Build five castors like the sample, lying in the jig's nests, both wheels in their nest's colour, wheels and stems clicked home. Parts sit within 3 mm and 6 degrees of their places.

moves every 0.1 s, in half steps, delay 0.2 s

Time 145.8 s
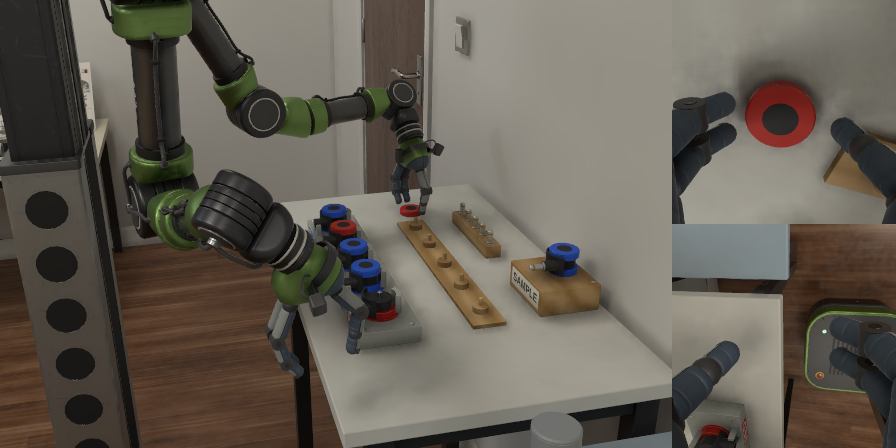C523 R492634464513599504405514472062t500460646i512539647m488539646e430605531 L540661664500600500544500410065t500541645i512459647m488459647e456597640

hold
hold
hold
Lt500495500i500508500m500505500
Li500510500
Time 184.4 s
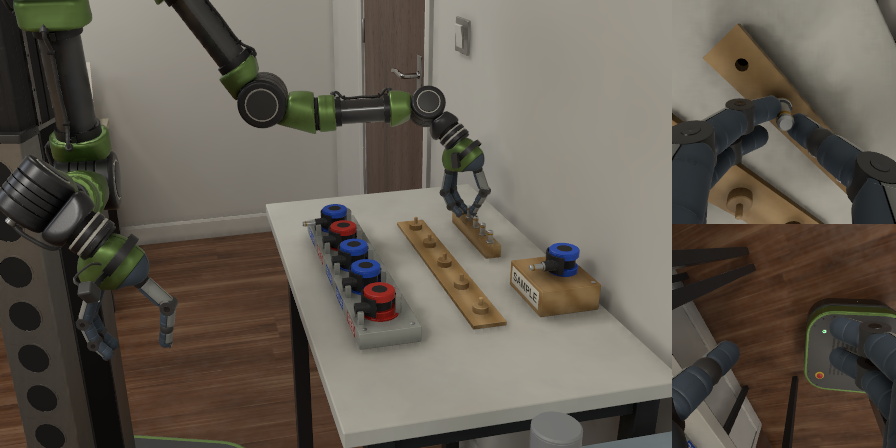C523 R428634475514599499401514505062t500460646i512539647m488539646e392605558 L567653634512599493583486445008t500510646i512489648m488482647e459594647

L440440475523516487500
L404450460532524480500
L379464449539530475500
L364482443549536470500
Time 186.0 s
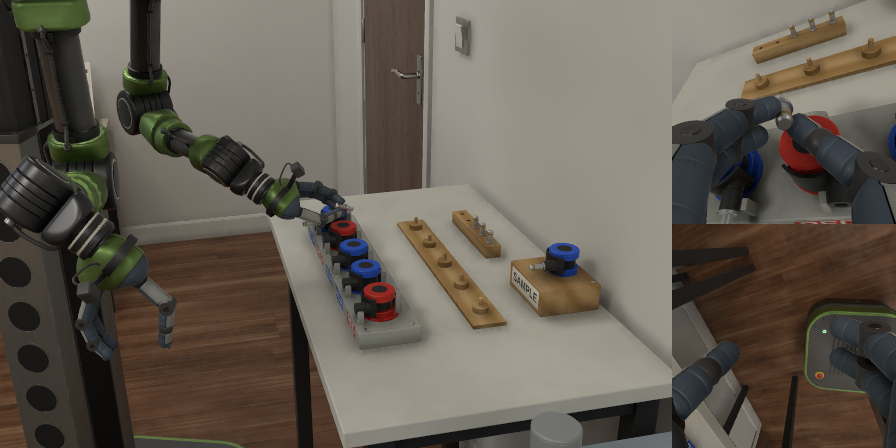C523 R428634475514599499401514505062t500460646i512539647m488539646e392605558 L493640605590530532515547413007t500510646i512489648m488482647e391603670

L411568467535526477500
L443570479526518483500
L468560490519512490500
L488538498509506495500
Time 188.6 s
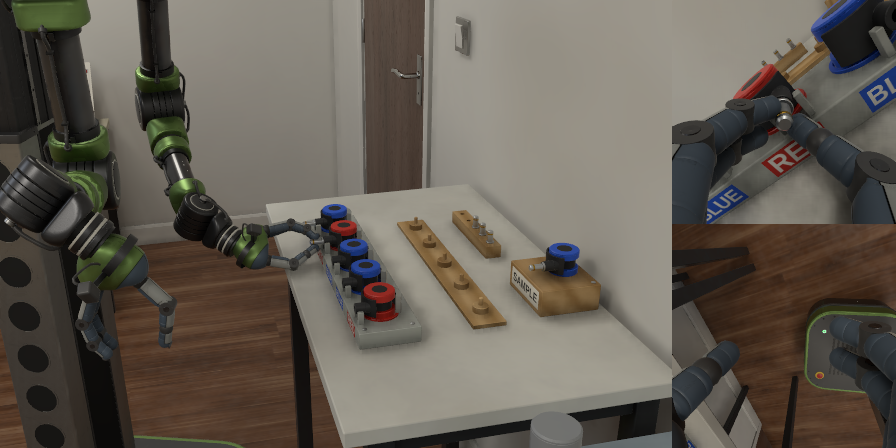C523 R428634475514599499401514505062t500460646i512539647m488539646e392605558 L484655599599503514508571430007t500510646i512489648m488482647e398603675

Li500499500m500499500
Lt500501500i500498500m500497500
Lt500503500i500497500m500496500
Lt500503500i500497500
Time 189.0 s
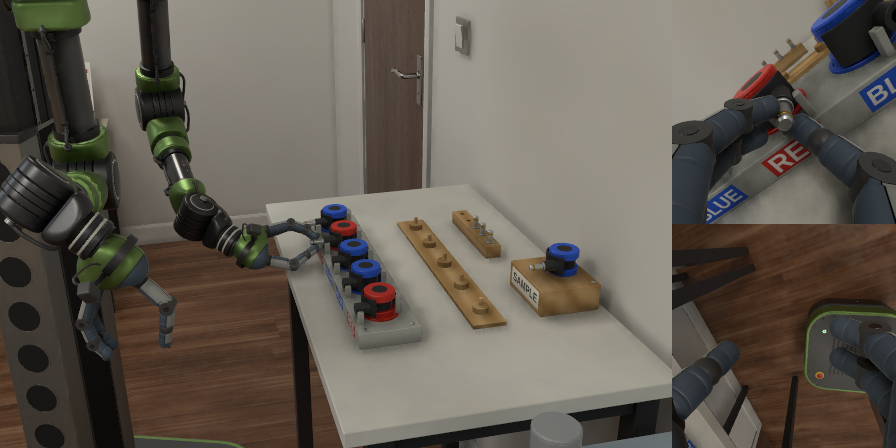C523 R428634475514599499401514505062t500460646i512539647m488539646e392605558 L484655599599503514508571430010t500512646i512488648m488482647e398603675

Lt500504500i500497500m500499500
Lt500503500i500497499m500503500
Li500498499m500505500
Li500499499
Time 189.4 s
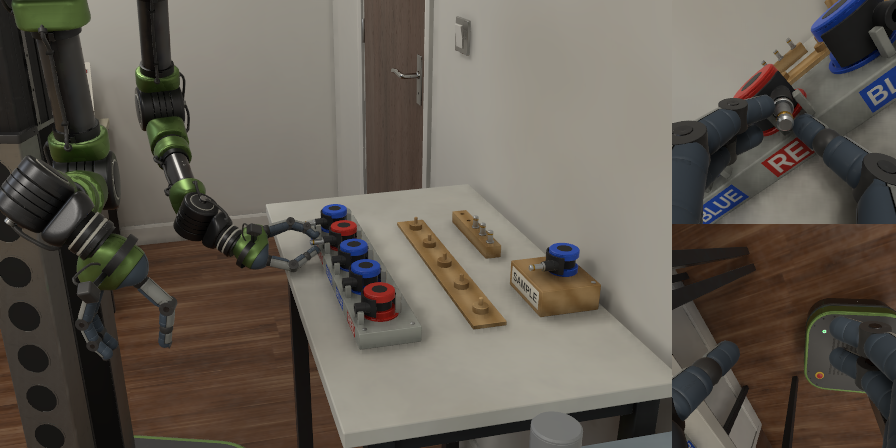C523 R428634475514599499401514505062t500460646i512539647m488539646e392605558 L484655599599503514508571430017t500515646i512485648m488479647e398603675

L498500500
L486500498
L471498496
L467488498
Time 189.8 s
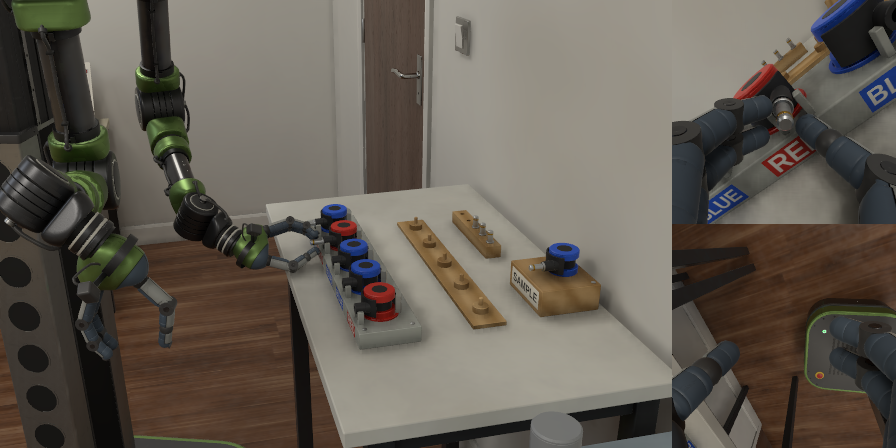C523 R428634475514599499401514505062t500460646i512539647m488539646e392605558 L483655599599503514508571430017t500517646i512484647m488483647e398603675

L472480504
L485476510
L497478510
L510486513
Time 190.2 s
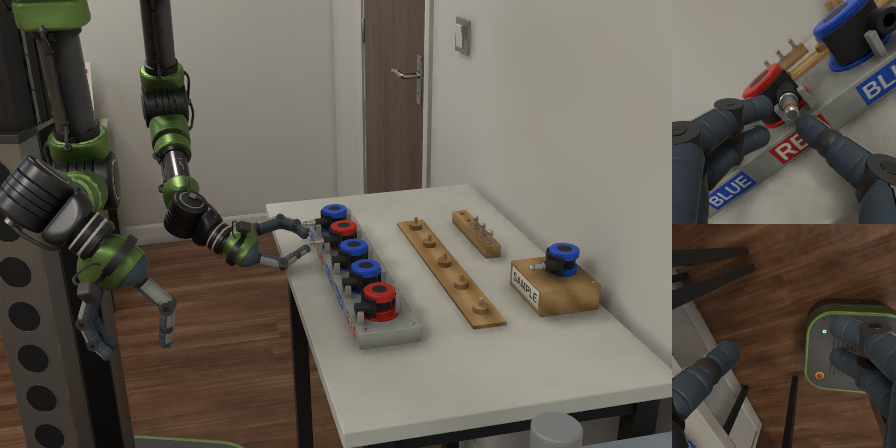C523 R428634475514599499401514505062t500460646i512539647m488539646e392605558 L478653599599503514508571430016t500517646i512484647m488483647e401602678

L520494512
L524500513
L532502516
L532502516
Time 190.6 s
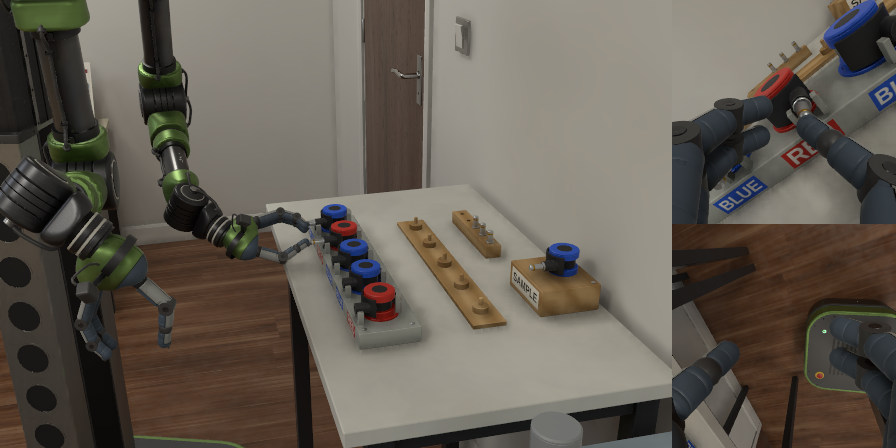C523 R428634475514599499401514505062t500460646i512539647m488539646e392605558 L479651600599504513507571430017t500518645i512484647m488483647e400601680

hold
hold
hold
hold
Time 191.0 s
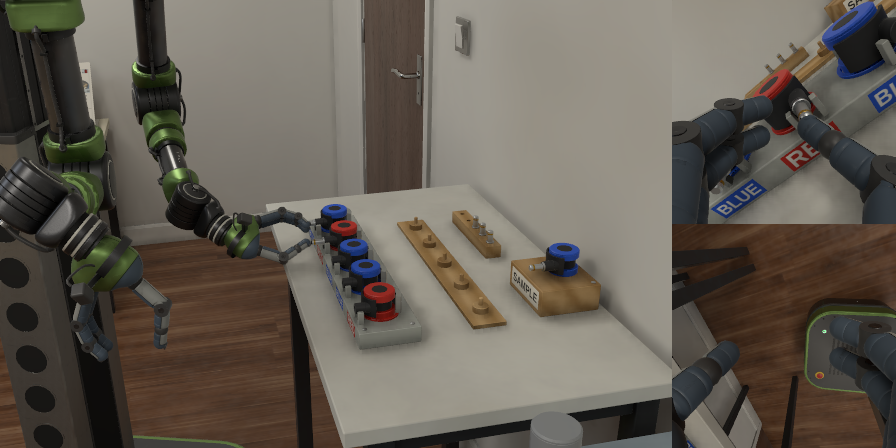C523 R427634474514599499401514505062t500460646i512539647m488539646e392605558 L479651600599504511505570429018t500518644i512484647m488483647e397601680

L507502511t500499502
L487498510
L468486504496492501500t500498502
L459472497492490503500
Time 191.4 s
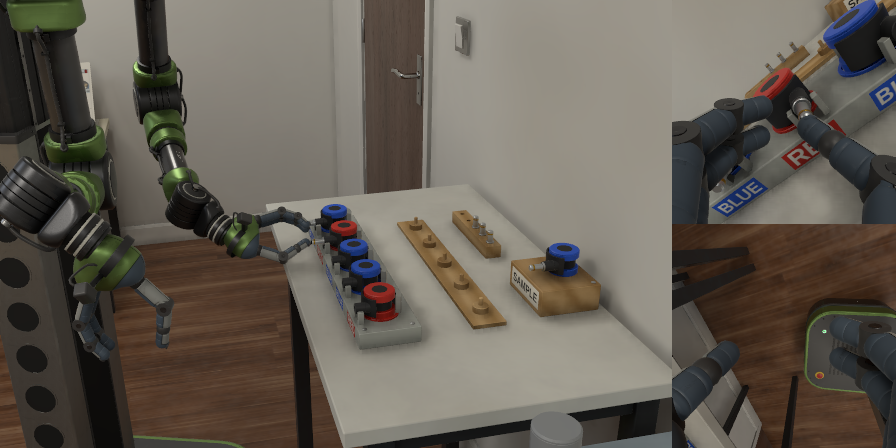C523 R427634474514599499401514505062t500460646i512539647m488539646e392605558 L479651601599504512505570429018t500518645i512484647m488483647e398600681

L477456497485486508500t500500499
L515448504479482511500
L567450516470474520500
L606458525459468525500
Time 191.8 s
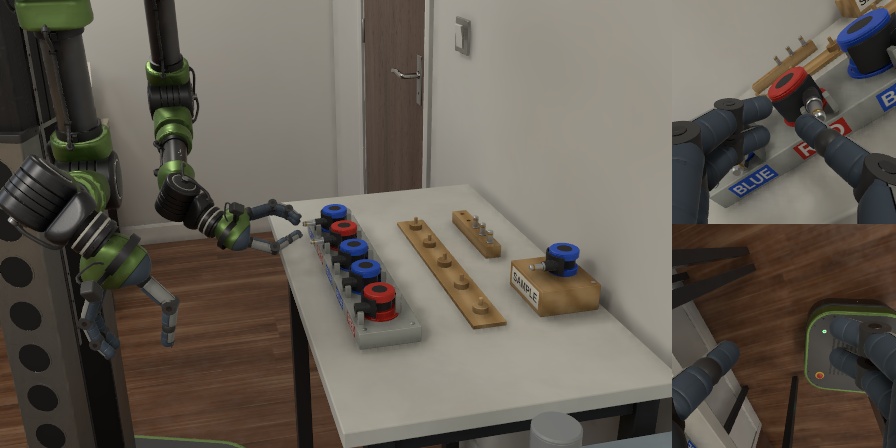C523 R429634475514599499401514505062t500460646i512539647m488539646e392605558 L475646601598509518508566425016t500516646i512484647m488483647e403600683

L633466531447460531500
L644474536438454536500
L644480536434450539500
L638484535431448541500
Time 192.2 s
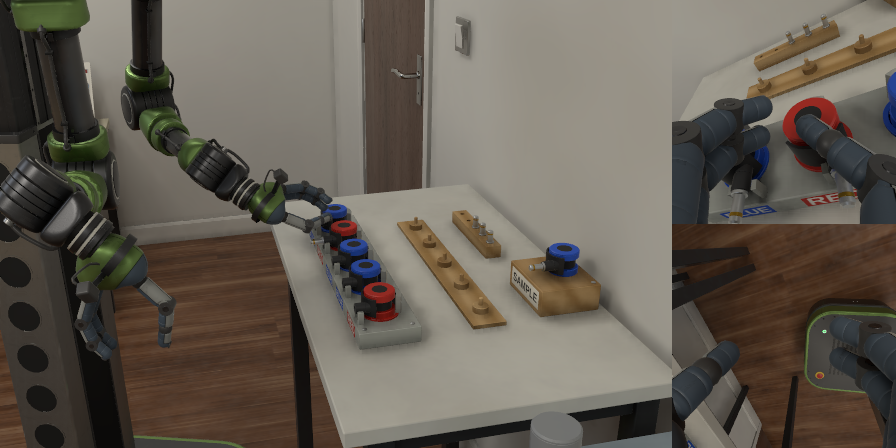C523 R428634475514599499401514505062t500460646i512539647m488539646e392605558 L493640606589532533516547413017t500517645i512484647m488483647e392602675

L631488532431448541500
L627490534431450543500
L628492536431450543500
L632494538433450543500
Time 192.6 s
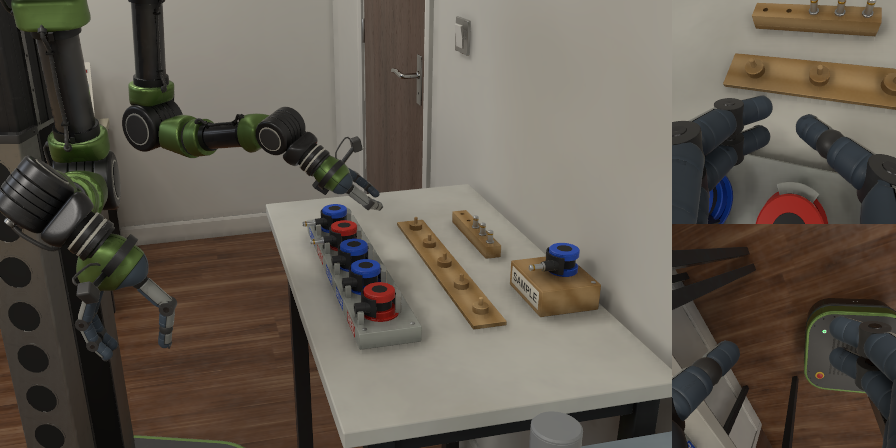C523 R428634475514599499401514505062t500460646i512539647m488539646e392605558 L515638611567563538534519408017t500517645i512484647m488483647e399607654

L640496541435450541500
L647500544438452538500
L647504546444456533500
L641512543451462528500
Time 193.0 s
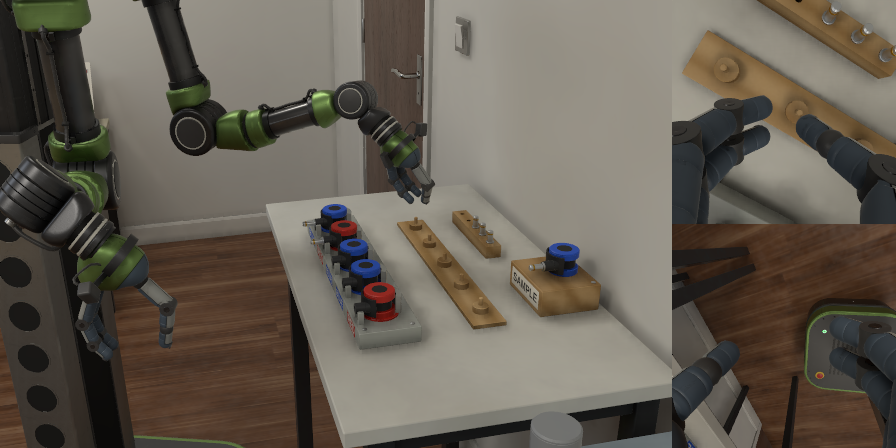C523 R428634475514599499401514505062t500460646i512539647m488539646e392605558 L542638618532593518563493423017t500517645i512484647m488483647e426606642

L609520534464472521500
L573528523476482515500
L534524512487490508500
hold
